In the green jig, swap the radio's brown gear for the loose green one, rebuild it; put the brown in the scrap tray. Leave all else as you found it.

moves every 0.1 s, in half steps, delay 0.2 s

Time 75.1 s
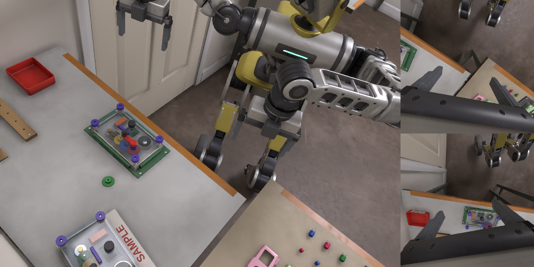C552 R487632424500600500596500470110e487598493 L563645358500600500596500470110e634604365

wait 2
R498502501499504498500
R497504502498508497500
R497508502497512495500
R495512503497516495500
R495514503496522493500e491526508
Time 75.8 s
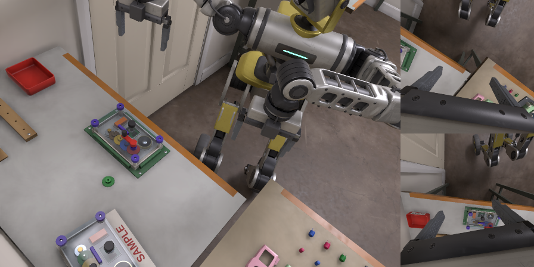C552 R486633424502600499594498467110e486598494 L563645358500600500596500470110e634604365

R495518503496526489500e488536507
R494522501497530486500e488538507
R496524497497532486500e487540505
R499526494497534486500e485546502
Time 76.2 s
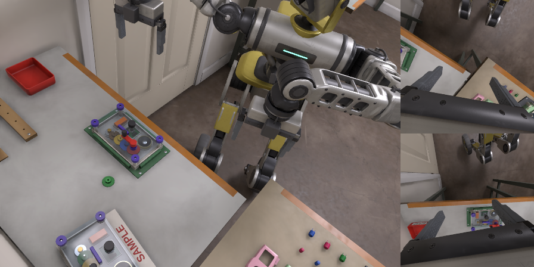C552 R485636425508600495587490451110e485604496 L563646358500600500596500471110e634604365

R501528490499534482500e485546497
R506530485501536481500e484548493
R511530478502536483500e483546482
R515528473505534484500e482546476
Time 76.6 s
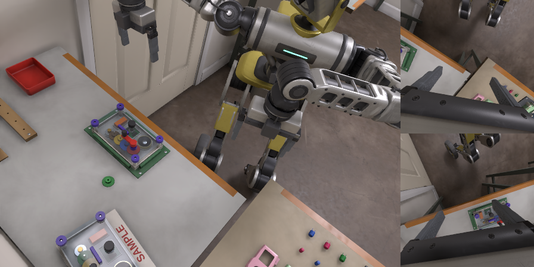C552 R485642423519598490569480431110e482613496 L563645358500600500596500470110e634604365

R519526469506534483500e481544470
R523524464509532483500e481538462
R528520459510530485500e481528458
R531516457512530489500
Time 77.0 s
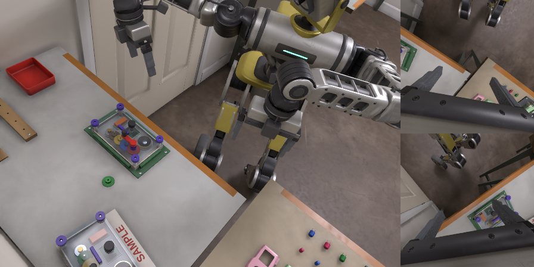C552 R489648417528595488546475415110e478623491 L563645358500600500596500470110e634604365

R533510456514530492500
R533506456516528496500e488508445 Le500502500
R532502459516528500500e493496447
R534496458516532505500e493484442 Le500500500
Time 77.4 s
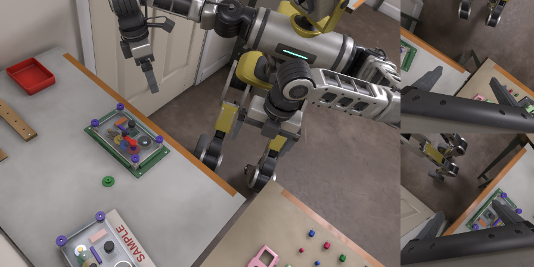C552 R495651408533594490525481405110e474629481 L563645358500600500596500471110e634604365

R530494460516530507500e498478446
R525492467515528510500e500472454
R521490472513526511500e502470458
R518488474511526515500e504470461
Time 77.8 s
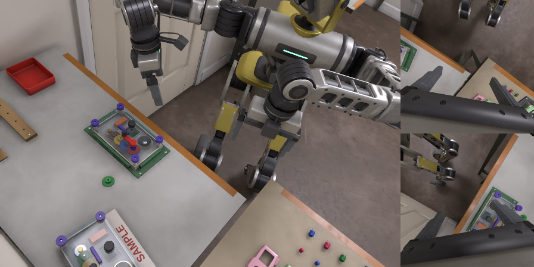C552 R502650400528596495504493400110e473627469 L563645358500600500596500470110e634604365

R513488479509528516500e507464467
R509488483507526517500e508464473
R506486485506524515500e508466477
R503488489504522516500e508468482
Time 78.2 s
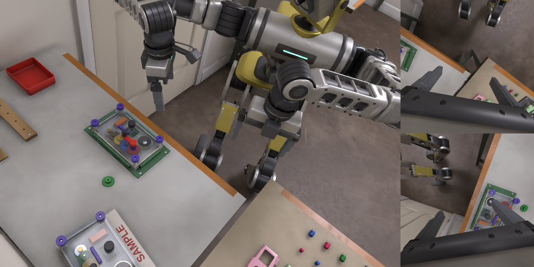C552 R505648394516599498484501401110e474619460 L563645358500600500596500471110e634605365

R501488493503522514500e508470486
R499488494502518512500e507474492
R499490494501514511500e507478492
R498494497499510507500e506484494
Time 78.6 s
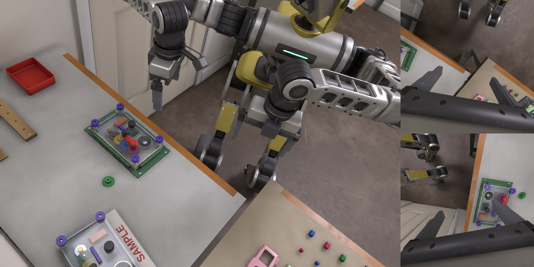C552 R506645392505600500467501405110e476612456 L563645358500600500596500470110e634604365

R499496498500508504500
hold
hold
hold
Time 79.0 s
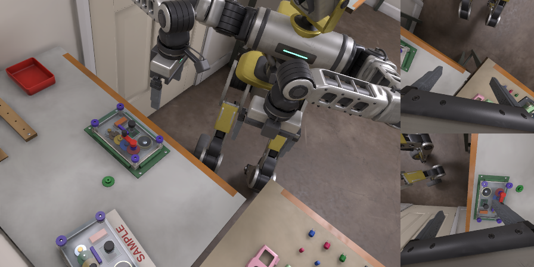C552 R505644392500600500460500408110e477609455 L563645358500600500596500470110e634604365

B501500497
B506500488
B513500474
R497500499 L497502499 B521499460
B527499448
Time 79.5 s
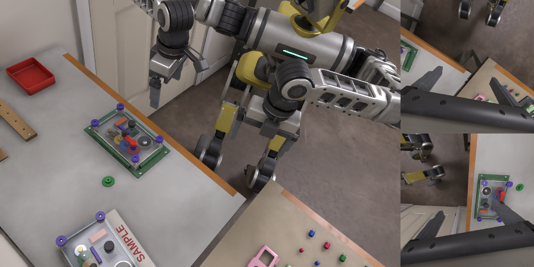C552 R504644392500600500459500409110e476609456 L562645358500600500595500469110e632604364

R498500501 B532498438
L498500501 B535498431
R498502501 B537497427
B538497426
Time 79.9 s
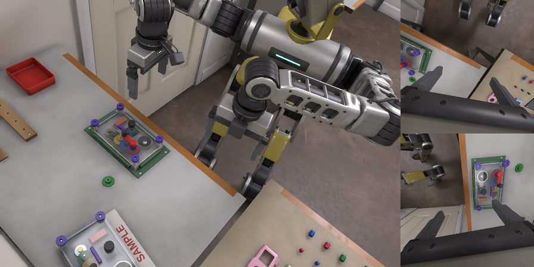C552 R491644398500600500446500416110e473609465 L543646355500600500590500455110e613604350

B536498428
B533498434
B529498442
B524499452
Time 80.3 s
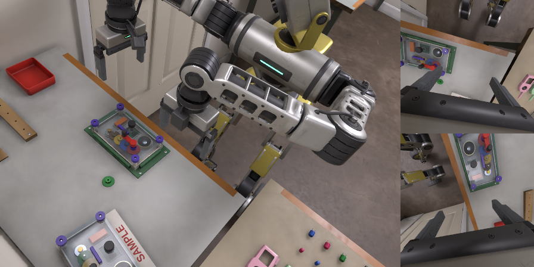C552 R473644409500600500429500430110e471609479 L514646357500600500578500437110e582604336

B518500465
R502498499 B511500479
L502500499
R502498499 L503500498
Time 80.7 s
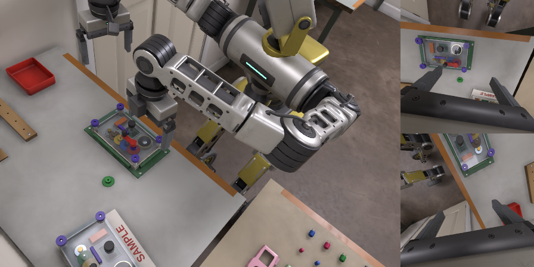C552 R463644419500600500419500441110e471609488 L496646361500600500567500426110e560604331

hold
L499500498
hold
hold
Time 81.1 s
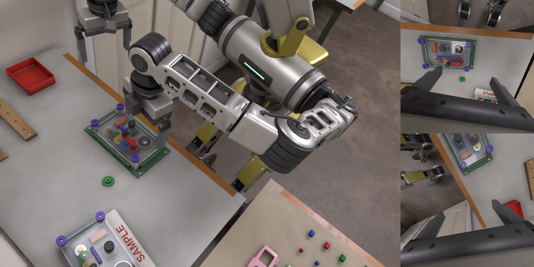C552 R463644420500600500419500442110e471609489 L495645361500600500566500425110e559604330

R501502490500522500460 L503502501500496500460
R502506478500550500460 L505504504500492500460
R502508467500578500460 L507504505500488500460
R502510458500598500460 L511506508500484500460
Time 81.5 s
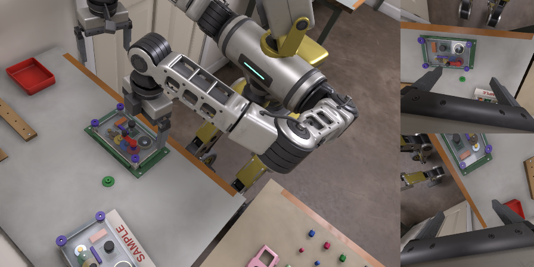C552 R463644419500600500415500447104e471608488 L495646362500600500567500426104e559604330

R503512452500608500465e496474461 L514508508500478500465
R504512450500610500500e498472460 L517510509500474500500
R503510452500612500500e499476457 L518510513500470500500
R503512452500612500500e499480457 L519512514500466500500
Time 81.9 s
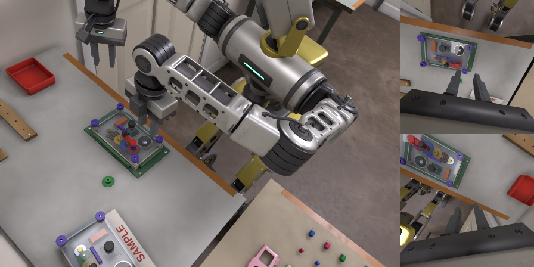C552 R463646411500600500401500512029e470605481 L497647363500600500576500435029e560604329

R503512452500612500500e501478456 L522512515500464500500
R503512452500614500500e502478455 L524512514500464500500
R502512451499614503500e504480454 L522514515500466500500
R502512451501612502500e506482453 L521512513500466500500
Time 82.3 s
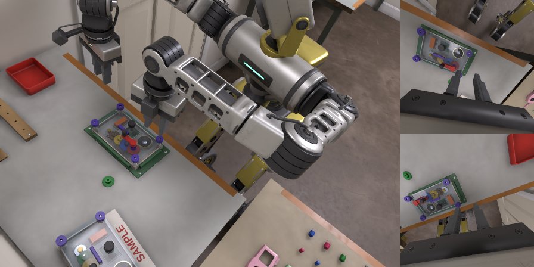C552 R464649400501600500442500581029e469600472 L502650366500600500589500455029e562604327

R503512452500612500500e509480454 L518510513500470500500
R503510452500612500500 L516510512502474499500
R503510452498612501500 L512508509502478499500
R504512454498606501500 L510506506500482500500
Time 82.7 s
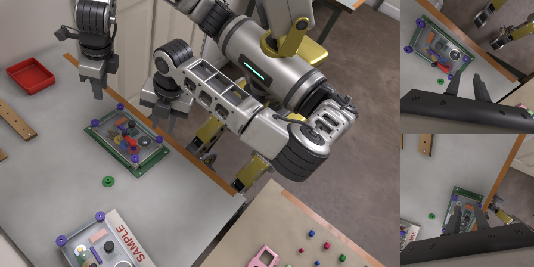C552 R464651390500600501522499598029e471595461 L506652369500600499598500478029e564603326

R503510464500584500500 L507504505500488500500
R502506476500558500500 L506504503500492500500
R500502488500532500500 L504502503
hold
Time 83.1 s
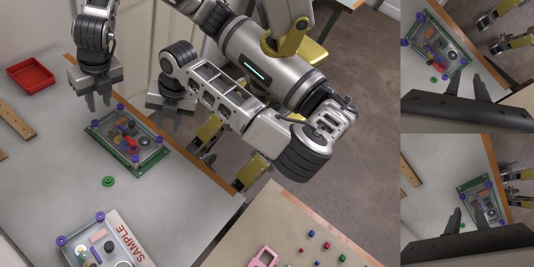C552 R465653380500600500582500557029e473593452 L508654370500600500600500492029e565603325

R500500500
hold
hold
hold
hold
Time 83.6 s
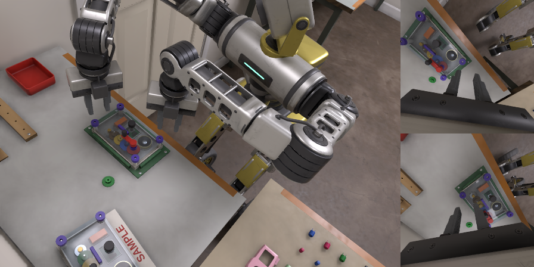C552 R465654379500600500590500544029e473592450 L509654371500600500600500494029e565603325

R495514503 L495516503
R491532505500502500500 L490532506500502500500
R484552509500504500500 L484552509500504500500
R483562510500504500500 L483562510500504500500
R484556509500504500500e491516500 L486554508500504500500
